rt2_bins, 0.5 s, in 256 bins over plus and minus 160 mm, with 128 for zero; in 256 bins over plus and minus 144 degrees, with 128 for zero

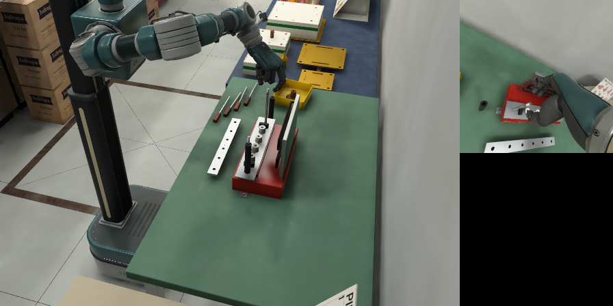R 544 26 215, -1 -2 -100, 94 -34 0, 40, tips 15 19 124, 24 74 125, 6 75 125, -10 40 66, -21 39 60. Base. Camera 733 -1131 918, -20 74 -65, 96 27 1

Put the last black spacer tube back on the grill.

0 128 197 69 128 128 135 148 128 128 128 128 128 128 128 128 128 128 128 128 128 128 128 128 128 128
